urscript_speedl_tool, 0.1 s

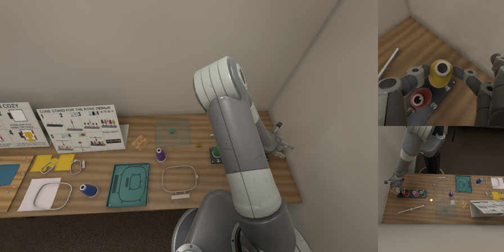R 440 793 424, 54 72 43, 65 -3 -76, 39, tips 0 -32 175, 30 98 175, 0 30 177, -30 103 174. Base. Head 26 57. Camera 982, 0 84 54, 100 0 0

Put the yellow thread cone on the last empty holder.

speedl(in_tool([-0.010, -0.005, 0.013, 0.00, 0.00, 0.00]), a=5)
rq_move(215)
set_thumb([0.000, 0.000, 0.000])
set_index([0.000, 0.000, 0.000])
set_middle([0.000, 0.000, 0.000])
set_ring([0.000, 0.000, 0.000])
set_base([0.000, 0.000, 0.00])
set_head([0.00, 0.00])
